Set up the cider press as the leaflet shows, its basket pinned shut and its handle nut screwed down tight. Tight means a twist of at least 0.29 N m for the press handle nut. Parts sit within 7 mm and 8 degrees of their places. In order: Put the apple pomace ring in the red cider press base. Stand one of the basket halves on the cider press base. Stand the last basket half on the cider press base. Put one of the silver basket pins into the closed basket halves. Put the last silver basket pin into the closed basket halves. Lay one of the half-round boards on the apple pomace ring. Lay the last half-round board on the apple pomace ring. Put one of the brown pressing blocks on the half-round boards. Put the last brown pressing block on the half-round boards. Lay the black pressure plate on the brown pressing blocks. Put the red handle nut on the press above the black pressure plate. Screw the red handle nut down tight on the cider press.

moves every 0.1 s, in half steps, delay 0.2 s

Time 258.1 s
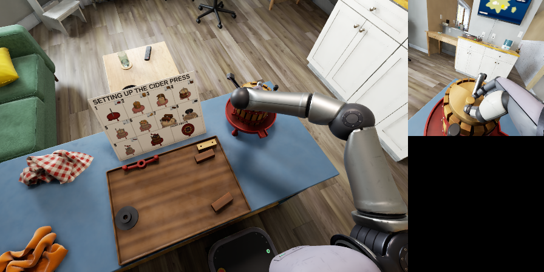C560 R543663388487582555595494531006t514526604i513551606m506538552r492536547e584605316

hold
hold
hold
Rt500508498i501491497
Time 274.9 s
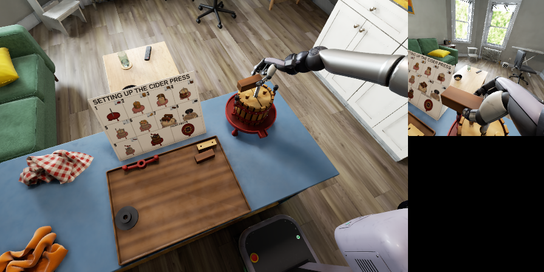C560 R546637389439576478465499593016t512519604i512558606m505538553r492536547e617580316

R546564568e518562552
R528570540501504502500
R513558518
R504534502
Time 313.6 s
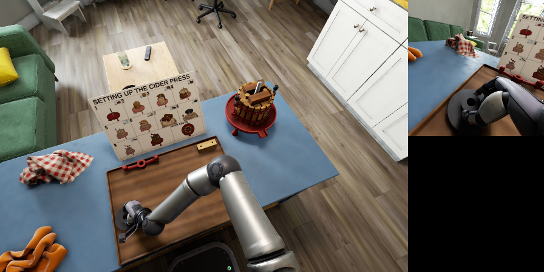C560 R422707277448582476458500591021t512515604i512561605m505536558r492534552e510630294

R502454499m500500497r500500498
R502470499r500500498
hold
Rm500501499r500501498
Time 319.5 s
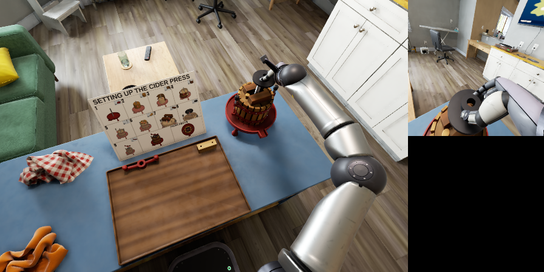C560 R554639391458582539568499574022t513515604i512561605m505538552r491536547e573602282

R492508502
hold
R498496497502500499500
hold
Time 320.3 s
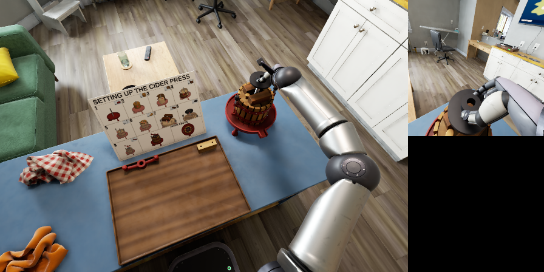C560 R552642392458581540568499574022t513515604i512561605m505538552r491536547e572603283

R498514497
R500514496
R500514496
R500514496
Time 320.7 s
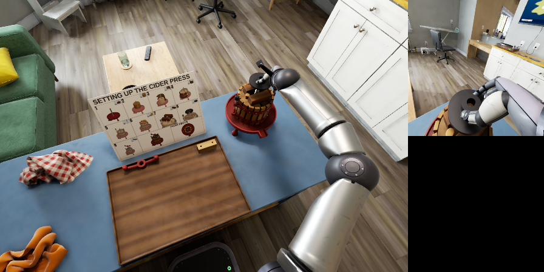C560 R552645392457581540567499574022t513515604i512561605m505538552r491536547e572604283

R500520496
R498528497
R498534497
R500536496
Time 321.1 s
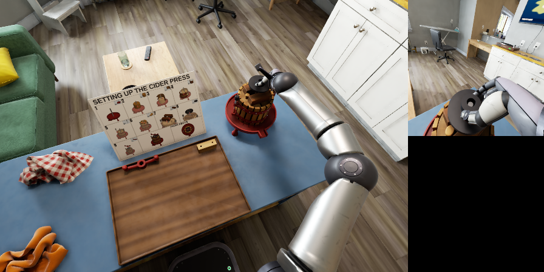C560 R552649392457581540567499574022t513515604i512561605m505538552r491536547e572605284

R500530496
R500524496
hold
R498502497
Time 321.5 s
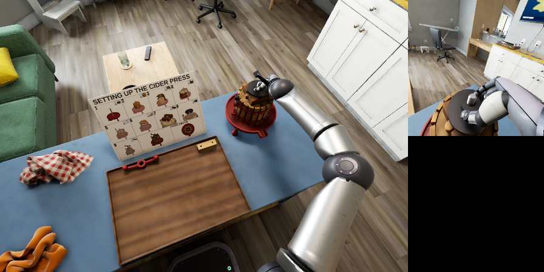C560 R552655392457581540568499574022t513515604i512561605m505538552r491536547e572607284

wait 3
R498498497t501510498i502489498
Rt499500500i500499500
Rt500499500i500502500
Rt500498500i500503500
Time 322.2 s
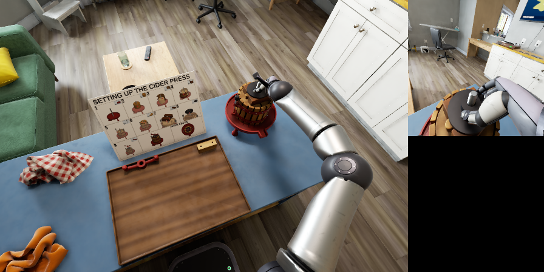C560 R552656392457581540568499574025t512513604i512563605m505538552r491536547e572607285

Rt500497500i500503500
Rt500494500i500506500m500499502r500499502
Rt500496500m500499506r500499504
Ri501504500m500498506r501498505
Ri501501500m500499506r500499505
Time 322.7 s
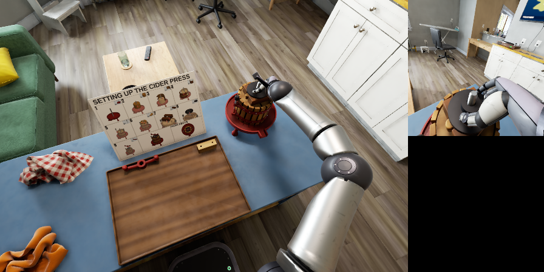C560 R552656392457581540568499574032t512509604i512569605m505537556r491535550e572607285

Rm500500504r500499504
Rm500500503r500500503
hold
Rt500501500m500500501
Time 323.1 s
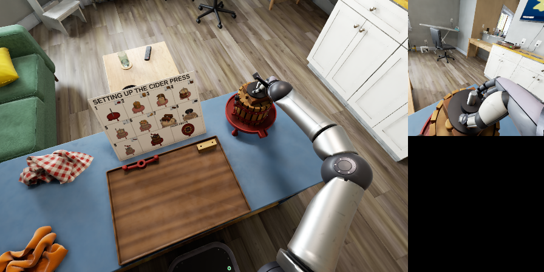C560 R552656392457581540568499574032t512509604i513569605m505536562r492534555e572607285

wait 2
R499480498
R499462498
R498438497
R498426497
R498430497
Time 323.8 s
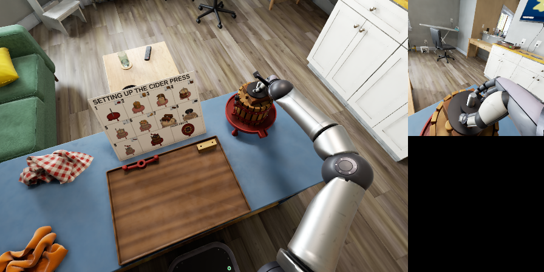C560 R552653392458581540568499574031t512509604i513569605m505536562r492534555e572606284

R499444498
R499468498
hold
hold
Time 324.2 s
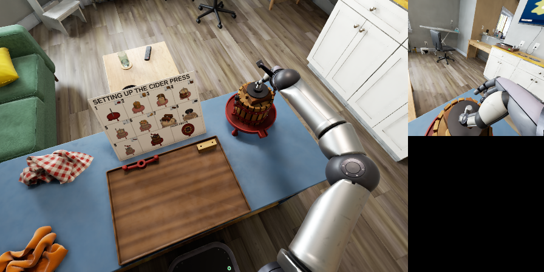C560 R552642392458581540568499574031t512509604i513569605m505536562r492534555e572603283

hold
hold
Rt500498501i501503501m500500504
Rt500492501i503510501m499502518
Rt500485500i504514500m499519536
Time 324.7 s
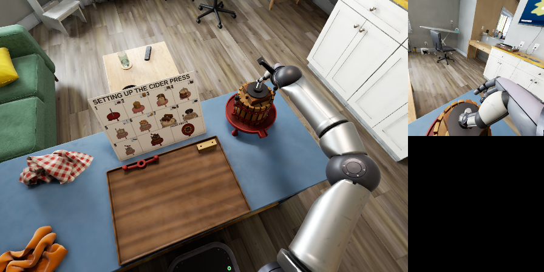C560 R552641392457581540568499574034t512508605i513572606m505536565r492534555e572603283

Rt500484498i505513499m500547537
Rt500488498i505510498m501545523
Rm501531507
Rm501515499
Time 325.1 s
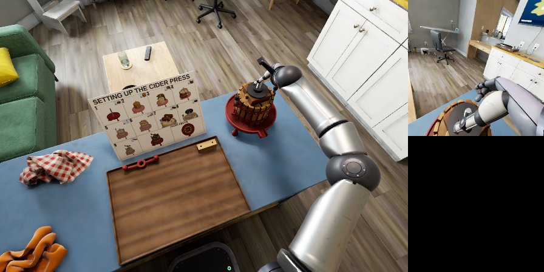C560 R552641392457581540568499574076t512492604i518587605m505574606r492534555e572603283

Rm500508499
R494498497t500504501i500496501m500496499
R475500493500496500500t500512501i500488501m500488500
R453506490500490500500t500515501i500487500m500487500
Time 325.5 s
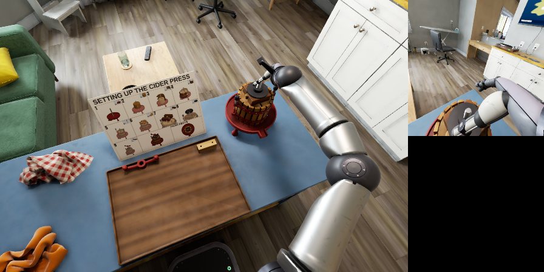C560 R552641392457581540568499574081t512490603i520588605m505587605r492534555e572603283

R421512483499482498500i500490499m500495500
R396518480498476497500i500496500m500496500
R378522476497470495500t500504500i500497500m500496500
R370524476497468495500t501500500i500499500m500498500
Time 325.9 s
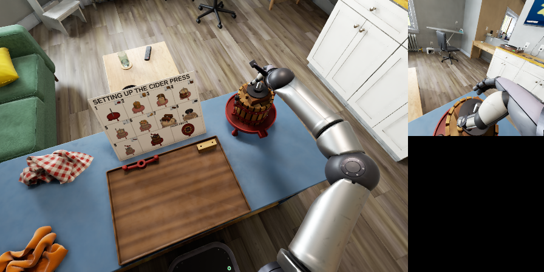C560 R541643390455582536561499579058t512505604i520574605m505576605r492534555e570602284

R367526473497468495500
R367526473498470497500t500499500i500501500
R369530470498470497500
R371532464498470497500
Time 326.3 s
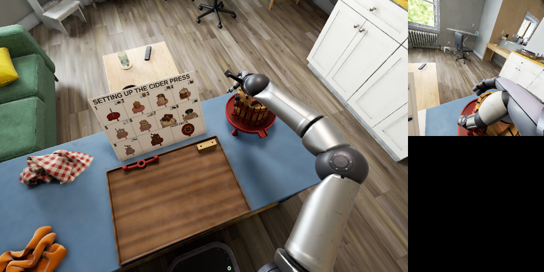C560 R519648386452584526545499589055t513505604i520573605m505574605r492534555e564601287

R373536460497468495500
R375538457499470494500
R378542453500470496500
R380546449500470496500
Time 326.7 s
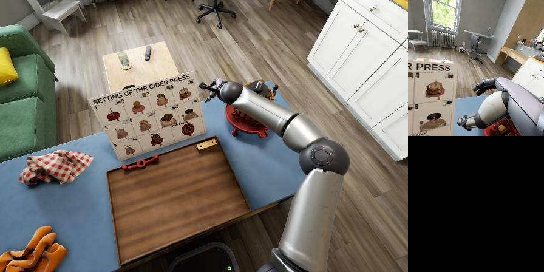C560 R497654379451586516528499596056t513505604i520573605m505574605r492534555e556601290

R385550444498470497500
R387552441500470496500
R391556436500472496500
R394558432500472496500
